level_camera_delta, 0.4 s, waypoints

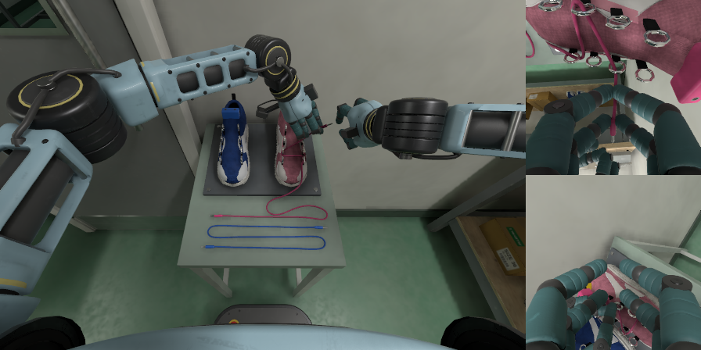R 200 359 388, -1 67 74, 34 70 -62, 11, tips 19 -14 131, 19 14 131, -19 14 131, -19 -14 131. L 123 397 409, 53 85 5, 2 -7 100, 0, tips 19 6 130, 19 -6 131, -19 -9 132, -19 9 132. Base. Head 0 55. Camera 1370, 0 83 56, 100 0 0

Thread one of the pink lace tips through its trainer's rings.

R532510494489491528501t500500499i500500500m500500500r500500500 L536451496501496496500t500495498i500509496m500512495r500489495 B500500500
